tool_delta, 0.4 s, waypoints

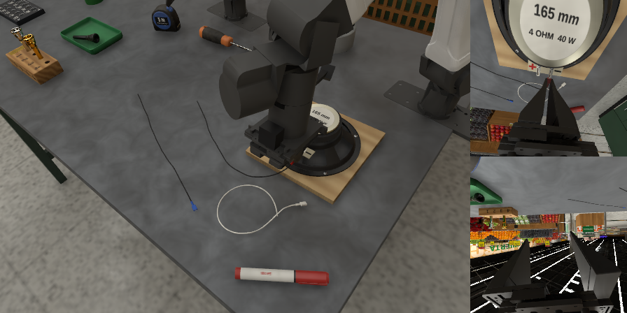R -223 372 819, -57 52 -64, 79 14 -59, 75. L 58 456 373, -10 99 -10, 75 1 -66, 7. Camera 515, -8 77 64, 100 10 0

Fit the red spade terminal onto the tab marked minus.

R500500500 L504500499500498501493
